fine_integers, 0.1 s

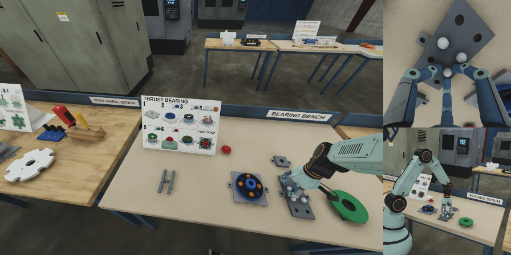R 404 -112 29, 0 0 -100, -32 95 0, 25, tips 0 -20 146, 18 11 146, -18 10 146. Base. Camera 52 236 632, 67 22 -70, 31 -95 0
40431,-11238,2865,5061,-30985,-3,2530,0,-2044,14646,1837,1060,14627,-1772,989,14646,0,0,0

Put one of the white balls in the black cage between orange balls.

40429,-11209,2813,5052,-30983,13,2056,0,-1544,14646,1437,860,14627,-1373,789,14646,-1,-7,1
